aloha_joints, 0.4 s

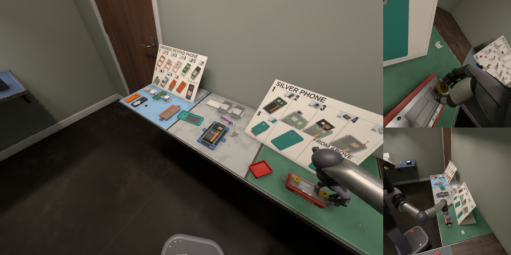R joints 128 83 37 107 -116 -101 136, 371 -453 41, 0 0 -100, -39 -92 0, 32, tips 12 17 104, 17 62 105, 3 62 105, -11 62 102. Torso joints 714. Base. Camera 129 10 586, 67 11 -73, 15 -99 0
[2.231, 1.444, 0.639, 1.861, -2.025, -1.755, 2.378, 0.40, 0.012, 0.017, 0.104, 0.017, 0.062, 0.105, 0.003, 0.062, 0.105, -0.011, 0.062, 0.102, 0.714, 0.000, 0.000, 0.000]

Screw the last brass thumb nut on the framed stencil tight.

[2.269, 1.867, 0.764, 2.107, -2.445, -1.518, 1.520, 0.40, 0.013, 0.017, 0.104, 0.017, 0.062, 0.105, 0.004, 0.061, 0.105, -0.011, 0.062, 0.102, 0.714, 0.000, 0.000, -0.001]
